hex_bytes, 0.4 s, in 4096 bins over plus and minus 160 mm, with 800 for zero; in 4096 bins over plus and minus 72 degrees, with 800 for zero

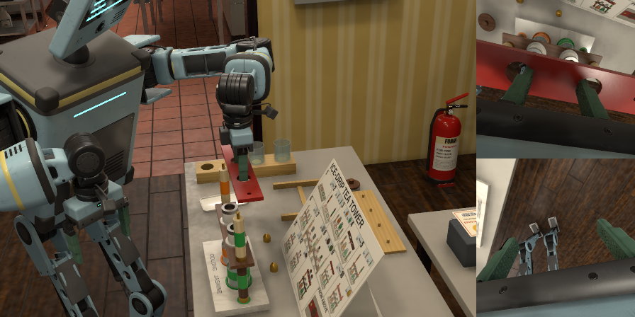R -322 739 1011, 0 100 0, -68 0 -73, 110. L -34 726 1269, -1 100 0, 17 0 -99, 58. Base. Camera 1055, -3 48 88, 100 6 0

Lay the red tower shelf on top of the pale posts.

8008008008008008000007257F388A80080080087B800800800
